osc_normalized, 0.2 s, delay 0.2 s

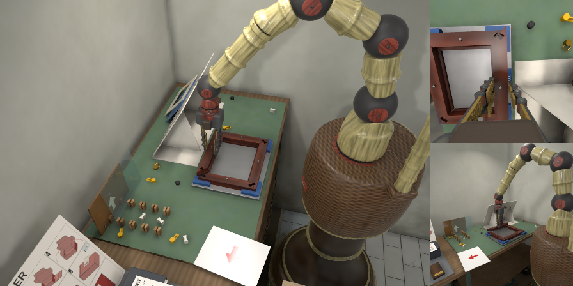R 548 -131 80, 1 -1 -100, 94 -35 1, 31. Base. Camera 576 845 1035, -3 -72 -69, -100 7 -3

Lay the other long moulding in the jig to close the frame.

[-0.007, 0.001, -0.038, 0.005, 0.013, 0.000, 1.00, 0.000, 0.000, 0.000]
